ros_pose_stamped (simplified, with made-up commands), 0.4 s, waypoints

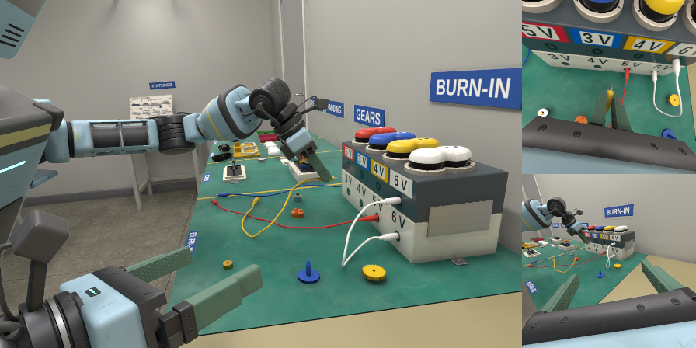R 489 -183 154, 79 62 -7, 62 -76 19, 110. L 729 182 120, 53 -9 -84, -17 -99 0, 11. Base. Camera 521 -465 333, 9 95 -29, 99 -12 -8
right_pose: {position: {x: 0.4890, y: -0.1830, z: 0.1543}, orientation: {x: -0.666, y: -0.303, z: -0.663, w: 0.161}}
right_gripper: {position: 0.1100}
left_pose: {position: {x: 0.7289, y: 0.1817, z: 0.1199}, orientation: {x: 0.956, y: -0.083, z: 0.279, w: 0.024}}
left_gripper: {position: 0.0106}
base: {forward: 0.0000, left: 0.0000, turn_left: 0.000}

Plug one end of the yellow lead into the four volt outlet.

right_pose: {position: {x: 0.4890, y: -0.1830, z: 0.1544}, orientation: {x: -0.666, y: -0.303, z: -0.663, w: 0.161}}
left_pose: {position: {x: 0.7691, y: 0.2039, z: 0.0592}, orientation: {x: 0.958, y: -0.017, z: 0.285, w: 0.000}}
left_gripper: {position: 0.0000}
base: {forward: -0.0001, left: 0.0000, turn_left: 0.000}
